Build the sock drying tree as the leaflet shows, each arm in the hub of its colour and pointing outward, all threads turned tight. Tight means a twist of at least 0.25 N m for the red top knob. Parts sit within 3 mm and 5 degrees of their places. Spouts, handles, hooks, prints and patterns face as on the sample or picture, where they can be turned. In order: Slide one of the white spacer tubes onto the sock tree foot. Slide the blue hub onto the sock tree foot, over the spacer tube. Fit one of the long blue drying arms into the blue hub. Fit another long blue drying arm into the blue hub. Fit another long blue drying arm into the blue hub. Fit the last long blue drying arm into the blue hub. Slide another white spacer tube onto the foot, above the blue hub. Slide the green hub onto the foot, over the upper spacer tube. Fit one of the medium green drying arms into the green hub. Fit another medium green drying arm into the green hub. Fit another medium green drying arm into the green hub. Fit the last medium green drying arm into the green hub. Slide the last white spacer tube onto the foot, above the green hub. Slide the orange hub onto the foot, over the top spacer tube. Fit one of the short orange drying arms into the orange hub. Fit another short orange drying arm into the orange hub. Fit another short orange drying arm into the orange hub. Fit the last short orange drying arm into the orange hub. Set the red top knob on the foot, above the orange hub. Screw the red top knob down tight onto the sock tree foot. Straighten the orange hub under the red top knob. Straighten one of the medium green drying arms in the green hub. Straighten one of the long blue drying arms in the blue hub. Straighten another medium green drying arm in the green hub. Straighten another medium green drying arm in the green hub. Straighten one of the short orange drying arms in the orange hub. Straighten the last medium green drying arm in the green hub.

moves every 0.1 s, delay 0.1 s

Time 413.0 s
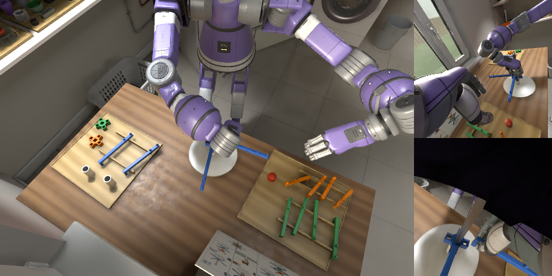C559 R516692362493600507534496594007t515535624i523557625m507557625r490542556e466638387 L579651333482597519594511534045t515483624i521423625m504423625r488422622e618637395

R491506505500495500500e493499501
R495504502500498500500
R498503501
hold
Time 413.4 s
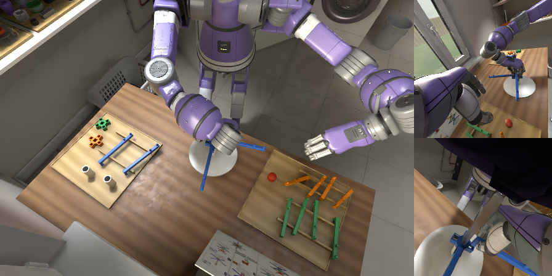C559 R513694364493600506523496597007t515535624i523557625m507557625r490542556e464637387 L579651333482597519594511534045t515483624i521423625m504423625r488422622e618636395

R500500500
hold
hold
R500501500500500499500
R500502500
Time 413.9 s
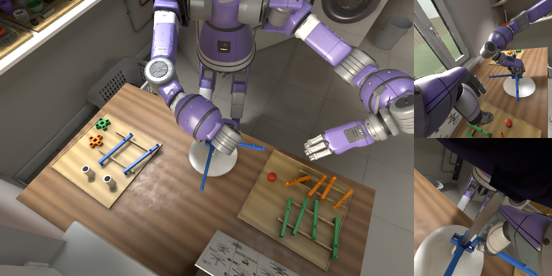C559 R513694364493600506523496597007t515535624i523557625m507557625r490542556e464637387 L579651333482597519594511534045t515483624i521423625m504423625r488422622e618636395

R500504499500501498500
R500505499500501498500
R500505499500501498500
R500504500
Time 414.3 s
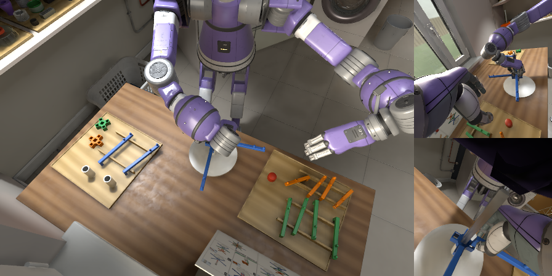C559 R513696364495600506523495597007t515535624i523557625m507557625r490542556e464638387 L579651333482597519594511534045t515483624i521423625m504423625r488422622e618636395

R500504500
R500505500
R500505500
R500506500
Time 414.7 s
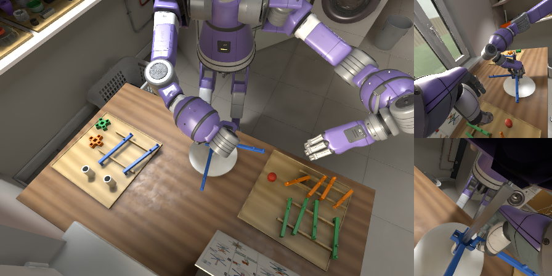C559 R513697364496600506524495597007t515535624i523557625m507557625r490542556e464639387 L579651333482597519594511534045t515483624i521423625m504423625r488422622e618636395

R499507501
R499508501i499490496r500501500
R499509501
R499509500
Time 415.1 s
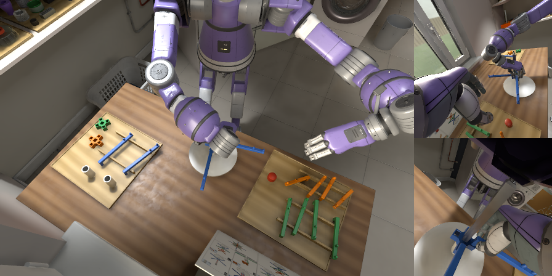C559 R513698364496600506524495597007t515535624i524556625m507557625r490543556e464640388 L579651333482597519594511534045t515483624i521423625m504423625r488422622e618636395

R498510500500500499500
R497511500t504520493i498492498
R497511501499500499500
R497511500499500499500
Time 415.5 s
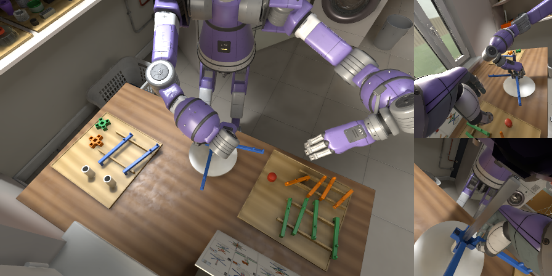C559 R513700364497600506524495597007t515535624i524556625m507557625r490543556e464641388 L579651333482597519594511534045t515483624i521423625m504423625r488422622e618636395

R497510500
hold
R498508500
hold
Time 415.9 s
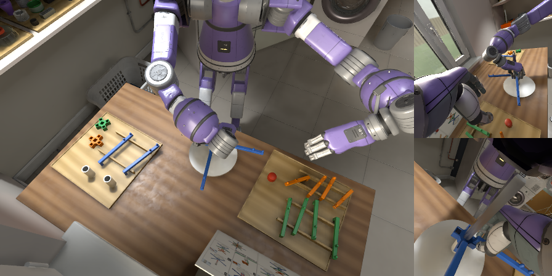C559 R513700364498600505524495597007t515535624i524557626m507557625r490543556e463641388 L579651333482597519594511534045t515483624i521423625m504423625r488422622e618636395

hold
hold
R498510500t504524490i498489495m499487493
R498512500500501500500t504525490
R498513500
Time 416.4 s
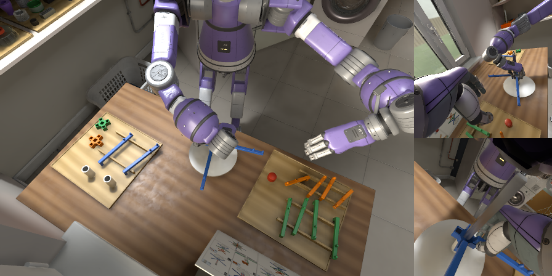C559 R513701364498600505524495597007t515535624i524556625m507557625r490543556e464642388 L579651333482597519594511534045t515483624i521423625m504423625r488422622e618636395

R497512501
R498511501t503525490i497487495
hold
hold
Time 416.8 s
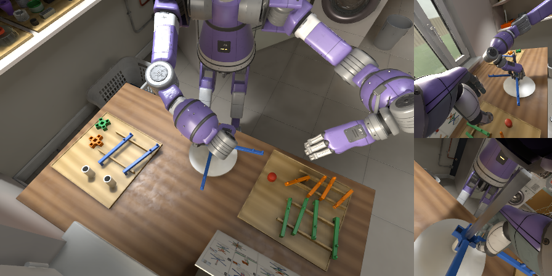C559 R513702364498600505525495597006t515535624i524556625m507557625r490543556e463642388 L579651333482597519594511534045t515483624i521423625m504423625r488422622e618636395

R498508500501500500500
R498506500501500499500
R498504500502500499500
R498501500502500499500
R498499500
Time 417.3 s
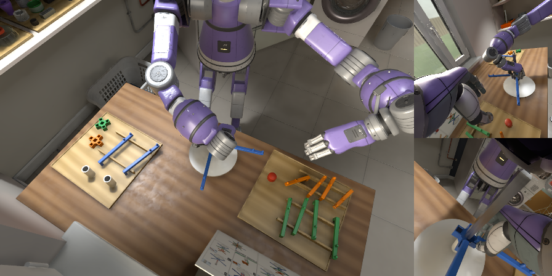C559 R513702364499600506524494597007t515535624i524556625m507557625r490543556e464642388 L579651333482597519594511534045t515483624i521423625m504423625r488422622e618637395

R498497500501499499500
R499496500501499498500
R499496500
R499497500500500499500
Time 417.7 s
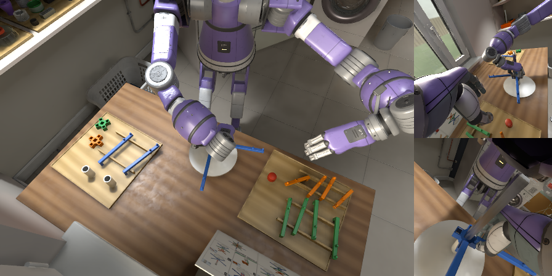C559 R512701364501600508523492597007t515535624i524556625m507557625r490543556e463642388 L579651333482597519594511534045t515483624i521423625m504423625r488422622e618636395

R500497501500500499500
hold
R500499500500500499500
R500500500
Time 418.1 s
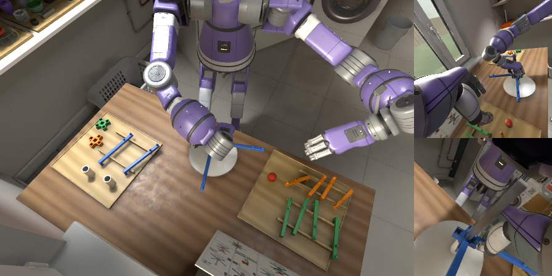C559 R512700364502600508523492597007t515535624i524556625m507557625r490543556e462642388 L579651333482597519594511534045t515483624i521423625m504423625r488422622e618636395

hold
R500501501500500501500
R501503501499500504500
R502506501498500507500t502520493i497491497m498490496
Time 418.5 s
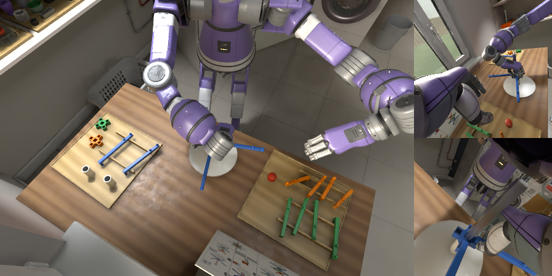C559 R512700364502600508524492597007t515535624i524556625m507557625r490543556e463642388 L579651333482597519594511534045t515483624i521423625m504423625r488422622e618636395

R502505500499500506500t501507498i499497499m499497499
Rt500499500i500501500m500501500
R500500500t500499500i501501500
Rt500499500i501502500m501502500
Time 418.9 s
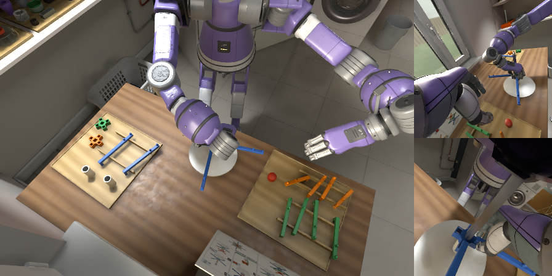C559 R513701364496600506524495597009t515533624i524557625m507558626r490543556e465642388 L579651333482597519594511534045t515483624i521423625m504423625r488422622e618636395

Rt500498500i500502500m501502500
Rt500495500i500507500m500507500r500499502
Rt500493500i499507500m499507500r500499505
Rt500496500r500499505
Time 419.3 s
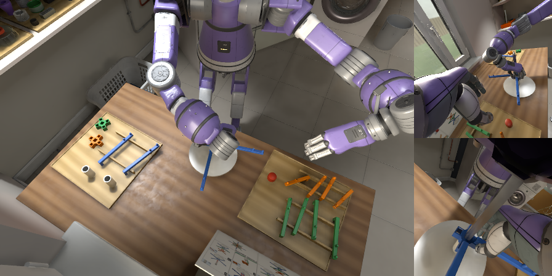C559 R513701364496600506524495597021t515528624i524563625m507564625r490542558e465642388 L579651333482597519594511534045t515483624i521423625m504423625r488422622e618636395

Rt500499500r500499505
R500500500t500501500i500501500r500499505
R502496500r500499504
R503492499500501500500t500501500r500499503
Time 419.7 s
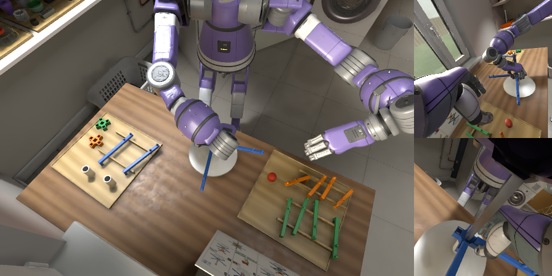C559 R513701364496600506524495597024t515527624i524566625m507566625r490541564e465642388 L579651333482597519594511534045t515483624i521423625m504423625r488422622e618636395

R503487495500504500500e499491497
R501484491500509500500e497489497
R494484484500516500500e491491498
R488487479500524500500e485494500
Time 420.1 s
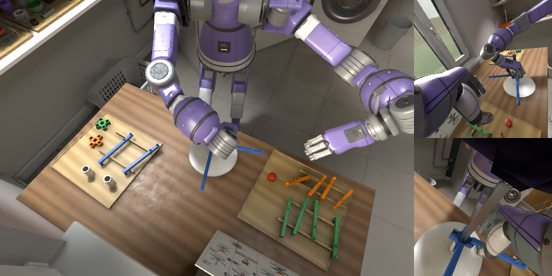C559 R513695360496600507536495593024t515527624i524566625m507566625r490540566e463638387 L579651333482597519594511534045t515483624i521423625m504423625r488422622e618636395

R481492475500530500500e477497502
R477493472500534500500i500501500e473497505
R474494473500536500500
R473493475500536500500
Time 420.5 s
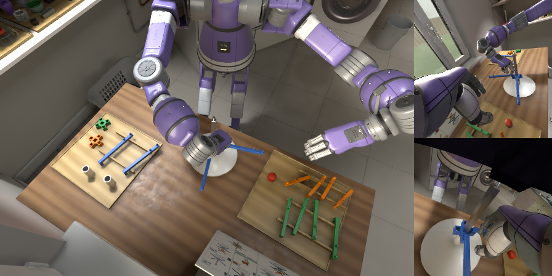C559 R505691349500600508574495567024t515527624i524567625m507566625r490540566e453637388 L579651333482597519594511534045t515483624i521423625m504423625r488422622e618637395

R471493477500536500500
R471492479500536500500
R469491480499537500500e459496517
R469492483499536500500e460495519
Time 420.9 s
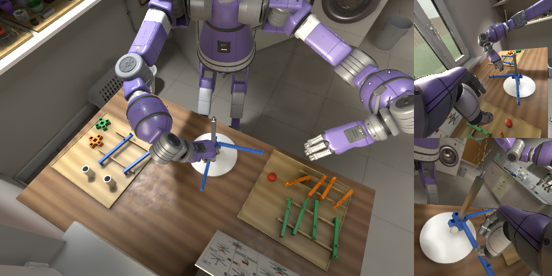C559 R495689341503600508596495528024t515527624i524567625m507566625r490540566e442637391 L579651333482597519593511534045t515483624i521423625m504423625r488422622e618637395

R467491485500536500500e461494521
R466492487500536500500
R464491489500537500500
R464491492500536500500
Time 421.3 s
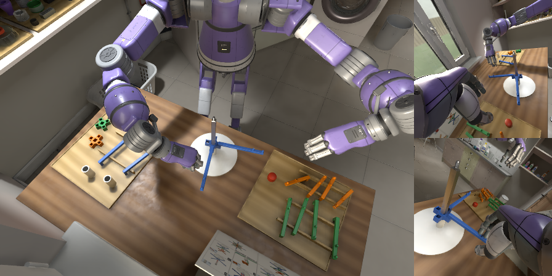C559 R482685334505600505597496477024t515527624i524567625m507566625r490540566e426635399 L579651333482596519593511534045t515483624i521423625m504423625r488422622e618637395

R464492495501536500500
R463492497500536500500e471486527
R463493499500536499500e473485527
R463493501500536499500
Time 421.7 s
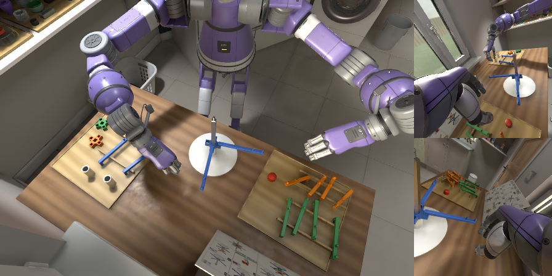C559 R467682332507600502574496432024t515527624i524567625m507566625r490540566e412631410 L579651333482596519593511534045t515483624i521423625m504423625r488422622e618637395

R462495504501537499500
R463495506501536500500
R463497508501537500500
R463498509500537500500
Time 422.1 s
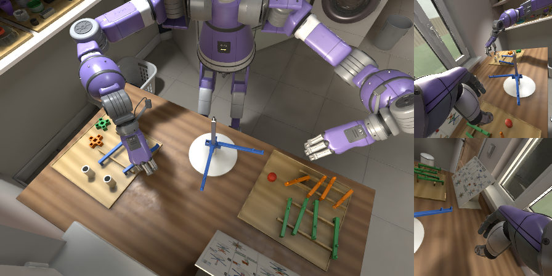C559 R451680333508600499530497405024t515527624i524567625m507566625r490540566e403626420 L579651333482597519594511534045t515483624i521423625m504423625r488422622e618637395

R463499510500537500500
R464501511500536500500
R466503512500537499500e496498509
R468505513500536499500
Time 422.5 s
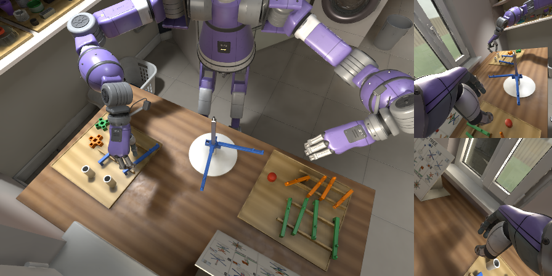C559 R436679336506600495480496402024t515527624i524567625m507566625r490540566e399626427 L579651333482597519594511534045t515483624i521423625m504423625r488422622e618637395

R467506514500537500500
R469509515501536500500
R471510515501537500500
R473512515500536500500
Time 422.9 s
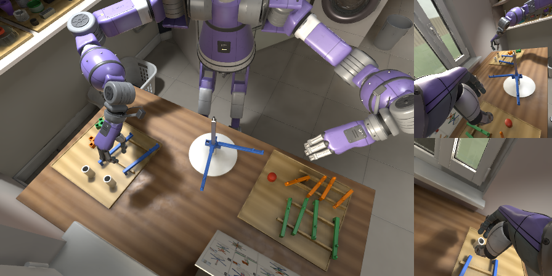C559 R422682342504600492433497426024t515527624i524567625m507566625r490540566e398627429 L579651333482596519594511534045t515483624i521423625m504423625r488422622e618637395

R474513515500536500500e504504492
R475515515500537500500
R477516514500536500500
R478519515501537499500
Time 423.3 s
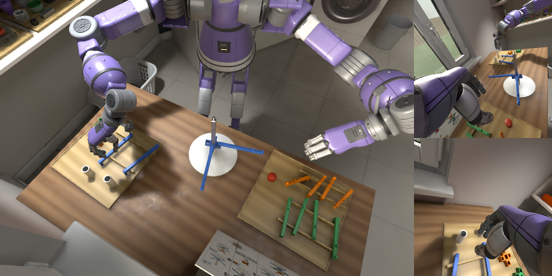C559 R411687348499600491405497468024t515527624i524567625m507566625r490540566e400629427 L579651333482597519594511534045t515483624i521423625m504423625r488422622e618637395

R480519514501536499500
R481520513500536500500e510510486
R483522512500536500500e512511484
R483522512500536501500e513512484
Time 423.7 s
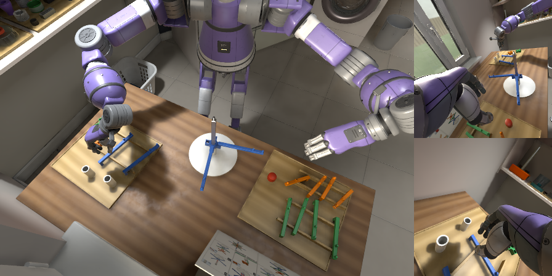C559 R403695353496600492402498519024t515527624i524567625m507566625r490540566e403634422 L579651333482597519594510534045t515483624i521423625m504423625r488422622e618637395

R486522511500534500500e513513485
R488520510500530500500
R491515507500522500500
R494509504500514501500
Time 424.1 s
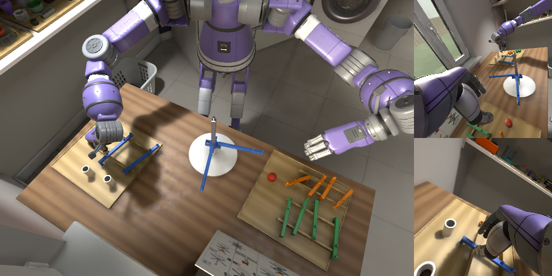C559 R397704357493600495421498561024t515527624i524567625m507566625r490540566e409639416 L579651333482597519594510534045t515483624i521423625m504423625r488422622e618637395

R497505502500507500500
hold
hold
hold
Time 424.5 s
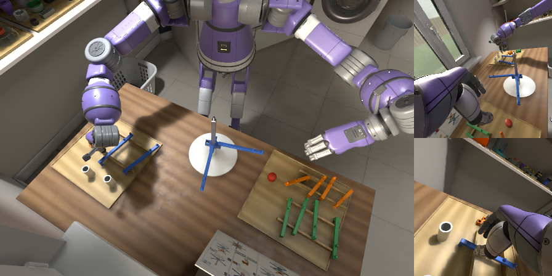C559 R396706358493600496427498568024t515527624i524567625m507566625r490540566e411640415 L579651333482597519594511534045t515483624i521423625m504423625r488422622e618637395

R496504497500498500500
R492509494500497500500
R488517491500497500500
R488521490500496501500
R491523493
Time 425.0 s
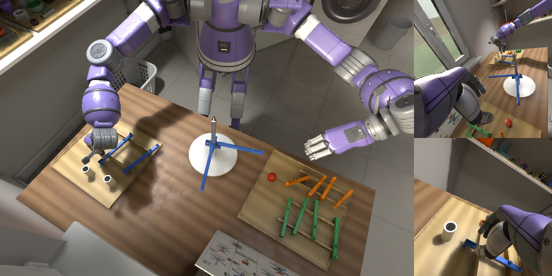C559 R393709356493600495425498566024t515527624i524567625m507566625r490540566e413642413 L579651333482597519594511534045t515483624i521423625m504423625r488422622e618637395

R496522497
R499516500
R500510500
R500504500
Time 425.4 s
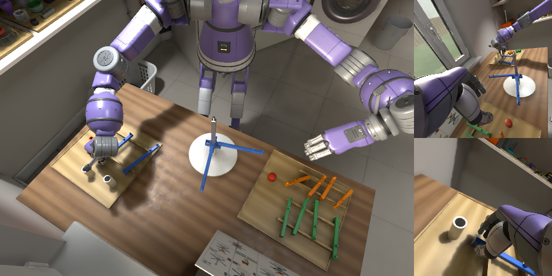C559 R390718354492600495423497564024t515527624i524567625m507566625r490540566e417646410 L579651333482597519594510534045t515483624i521423625m504423625r488422622e618637395

hold
hold
Rt500505500i500495500m500495500
hold
Rt500505500i500494500m500494500
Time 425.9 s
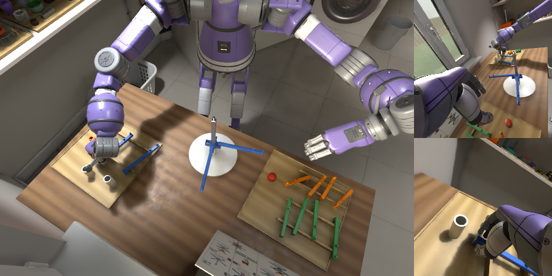C559 R390719354492600495423497564023t515528624i524566626m507565626r490540566e417646410 L579651333482597519594511534045t515483624i521423625m504423625r488422622e618637395

Rt500504500i500494500m500494500
Rt500504500i500494500m500494500
Rt500504500i500494500m500494500
Rt500501499i500497499m500498499
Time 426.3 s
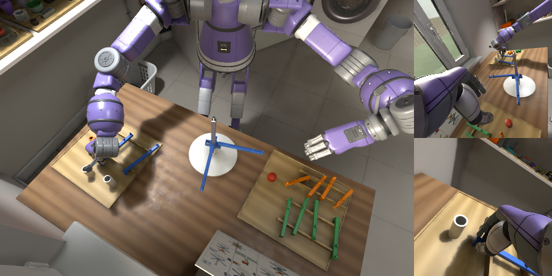C559 R390719354492600495423497564010t515533625i524559626m507558626r490540566e417646410 L579651333482597519594511534045t515483624i521423625m504423625r488422622e618637395

Rt501510497i499496498m499496497r500500499
Rt502518494i498493497m499492496r500500497
Rt503524491i498491496m499490495
Rt503522492r500500497
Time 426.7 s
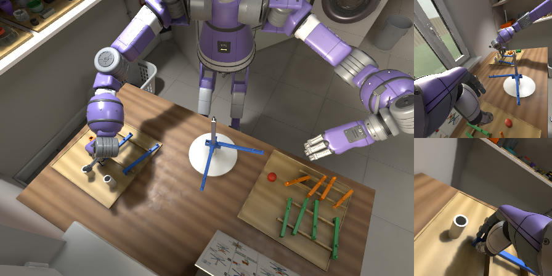C559 R390719354492600495423497564008t515534624i524557625m506557625r490540565e417646410 L579651333482597519594511534045t515483624i521423625m504423625r488422622e618637395

Ri498490496m499489495r500500497
Rt502521492
Rr500500497
hold
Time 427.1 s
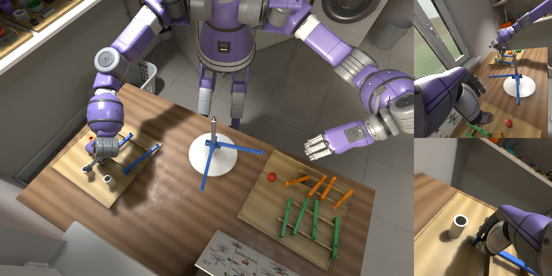C559 R390719354492600495423497564007t515535624i524557625m507557625r490540561e417646410 L579651333482597519594511534045t515483624i521423625m504423625r488422622e618637395

R500498500t503525490i497488496m499487494r500501497
R500494500t503526489i497487495m499487493
R502488500500498500500r500501498
R506481501500496500500r500501499
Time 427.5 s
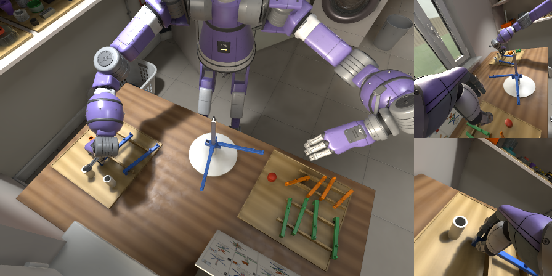C559 R391717354492600495423497563007t515535624i523557625m507557625r490541557e416645411 L579651333482597519594511534045t515483624i521423625m504423625r488422622e618637395

R516478501500490499500r500501499
R528477502500483499500e483486514
R541479502500476500500e484487514
R552482503500470500500e487490513
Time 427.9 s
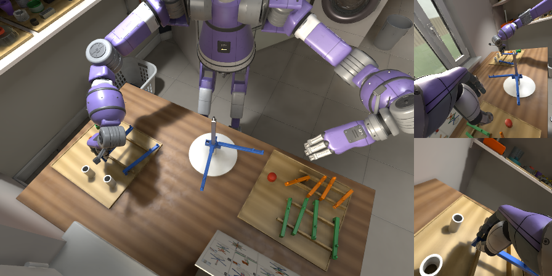C559 R399708355494600494413498549007t515535624i524557625m507557625r490542556e411642415 L579651333482597519594511534045t515483624i521423625m504423625r488422622e618637395

R560486504501466500500e491494509
R562486504501466500500r500501499e496495504
R563487505501466499500e499496500
R564487505500465499500e501496497
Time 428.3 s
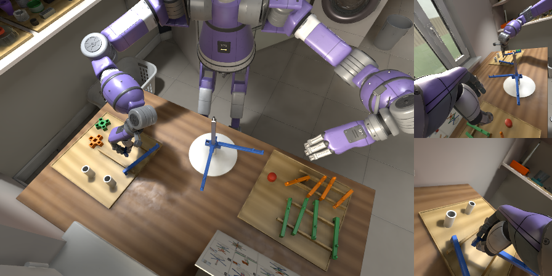C559 R426702357497600492400497498007t515535624i524557625m507557625r490543556e407638419 L579651333482597519594511534045t515483624i521423625m504423625r488422622e618636395

R565488506500464499500e504497493
R565489506501464500500e507499489
R563489505501466500500e510499486
R565490506500465500500e512498484
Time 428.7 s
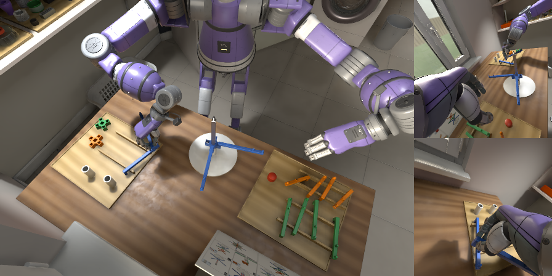C559 R452697361501600492413497450007t515535624i524557625m507557625r490543555e410637414 L579651333482597519594510534045t515483624i521423625m504423625r488422622e618637395

R564490507500465499500e514497483
R563490508500465499500e515497482
R561491507500467500500e517498481
R558493507500469500500e519498480
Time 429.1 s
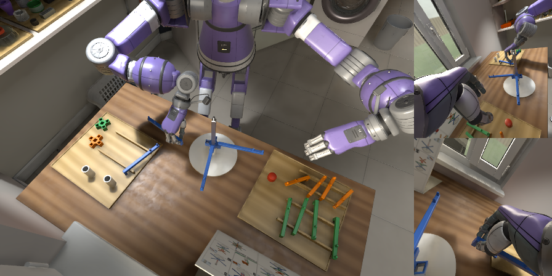C559 R475693364505600493442497418007t515535624i524557625m507557625r490543555e414636409 L579651333482596519594510534045t515483624i521423625m504423625r488422622e618637395

R551496506500473499500e518499483
R541501504501480499500e516502486
R527503501500488500500e513503490
R515506500500494500500e509504494
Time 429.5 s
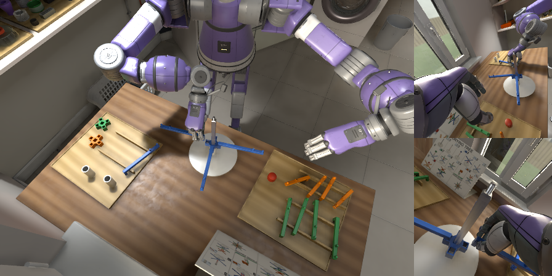C559 R495692367507600495473497404007t515535624i524557625m507557625r490543555e422636402 L579651333482597519594511534045t515483624i521423625m504423625r488422622e618637395

R507505500
hold
hold
hold
R499502500500501500500
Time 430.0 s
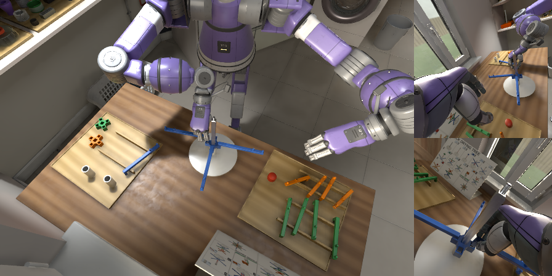C559 R497694367507600495476497403007t515535624i524557625m507557625r490543555e425637400 L579651333482597519594511534045t515483624i521423625m504423625r488422622e618637395

R499503500500502500500
R499504500500502500500
R499505500499502500500
R499506500
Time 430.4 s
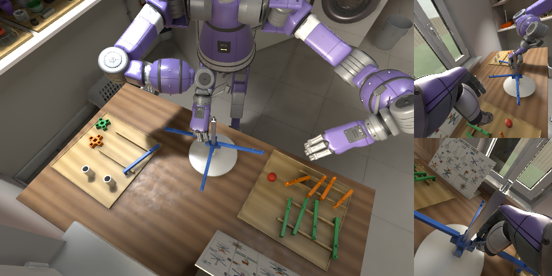C559 R497695367507600495474497403007t515535624i524557625m507557625r490543555e425638400 L579651333482597519594511534045t515483624i521423625m504423625r488422622e618637395

R499506500
R500506500
R500507500
R500507500
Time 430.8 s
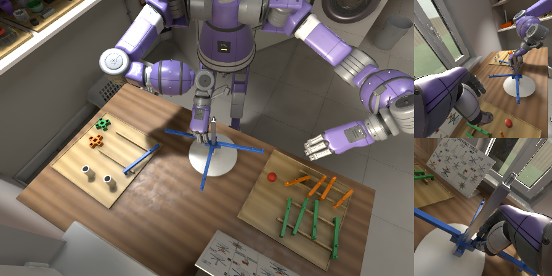C559 R497697367507600494473496404007t515535624i524557625m507557625r490543555e425640401 L579651333482597519594511534045t515483624i521423625m504423625r488422622e618637395

R500509500
R501510501
R501511501501501500500
R501512501501501501500
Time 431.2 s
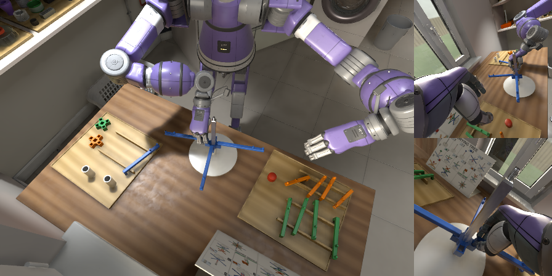C559 R497699367507600493473495404007t514535624i523556625m507557625r490543555e425641401 L579651333482597519594511534045t515483624i521423625m504423625r488422622e618637395

R501513500
R502514500
R502513501501501501500i498489496m498486493e505504498
R501513501
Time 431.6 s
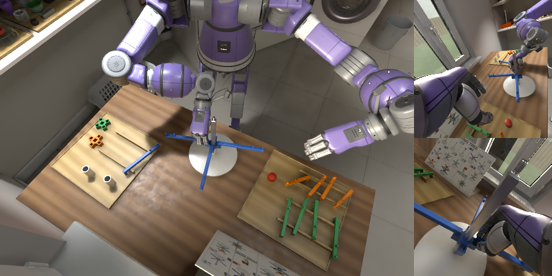C559 R497701367507600493472495404006t514535624i523556625m507557625r490543555e426642401 L579651333482597519594510534045t515483624i521423625m504423625r488422622e618637395

R501512500501501502500
R500512501i498488495
R500512501
hold
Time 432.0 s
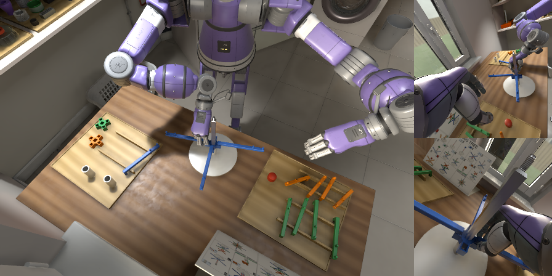C559 R497702367505600493471495404006t513535624i524556625m505557625r490543555e428643400 L579651333482597519594511534045t515483624i521423625m504423625r488422622e618637395

R500512501
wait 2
R500510501502500500500
R500508501503499501500
R500505500503499501500
R500503500503499501500
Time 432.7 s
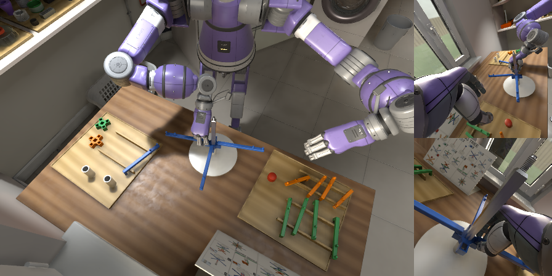C559 R497702367505600495472496404006t514535624i524556625m505557625r490543555e428643400 L579651333482597519594511534045t515483624i521423625m504423625r488422622e618637395

R500501500
R500499500502499501500
R500497500
R500497500501500501500
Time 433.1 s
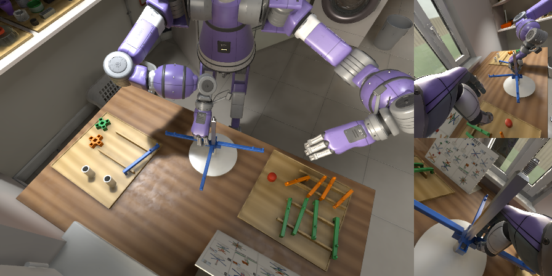C559 R497701367504600498473499404007t514535624i524556625m505557625r490543555e428642400 L579651333482597519594511534045t515483624i521423625m504423625r488422622e618637395

R500497500501500502500
R500497500
hold
hold
